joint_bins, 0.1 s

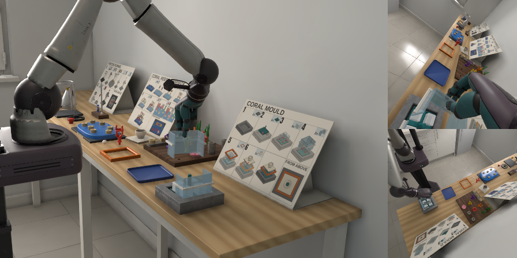R joints 5 33 -11 99 -131 -64 55, 501 11 212, 0 0 -100, 13 99 0, 0, tips 15 39 124, 24 53 125, 6 53 126, -10 43 56, -22 42 51. Torso joints 792. Base. Camera -187 -1133 573, 52 82 -25, 85 -53 3

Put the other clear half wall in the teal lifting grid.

130 134 131 129 131 134 122 0 128 128 128 128 128 128 128 128 128 128 128 128 128 128 128 128 128 128 128
